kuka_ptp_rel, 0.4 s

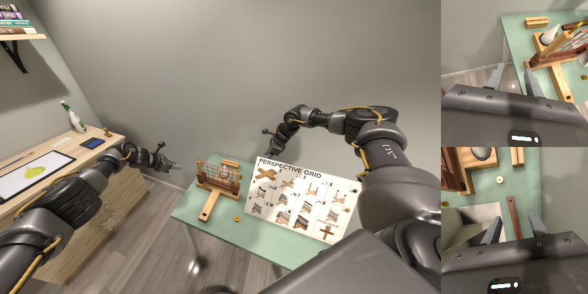R joints 93 57 -112 71 -57 18 -122, 585 -504 960, 20 23 -95, 77 -64 0, 54. L joints 74 -1 -76 28 -50 14 -137, 727 -31 949, 24 -67 -70, -94 -34 0, 43. Torso joints 815. Base. Head -23 39. Camera 129 -33 1522, 71 -30 -63, -39 -92 0

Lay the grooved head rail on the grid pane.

R: PTP_REL {A1 -5.95, A2 2.99, A3 -5.15, A4 -0.71, A5 8.43, A6 0.21, A7 -2.95}
L: PTP_REL {A1 0.03, A2 0.10, A3 0.08, A4 0.13, A5 -0.07, A6 -0.03, A7 0.02}
